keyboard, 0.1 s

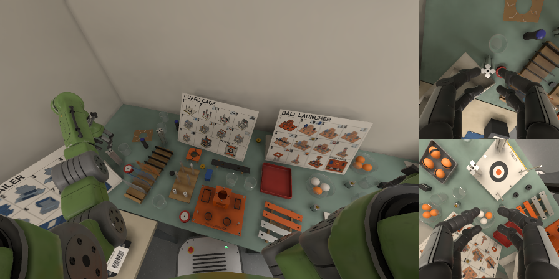R 597 549 162, 0 100 0, -85 0 -53, 29, tips 19 -23 146, 18 23 147, -18 23 147, -18 -23 147. L -512 650 437, -1 100 0, 99 1 13, 29, tips 18 23 147, 18 -22 147, -18 -18 146, -18 22 147. Base. Camera 835, 0 81 58, 100 0 0

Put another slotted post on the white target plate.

R> a1 L> a1 f21 w1 B 0 0 0.1
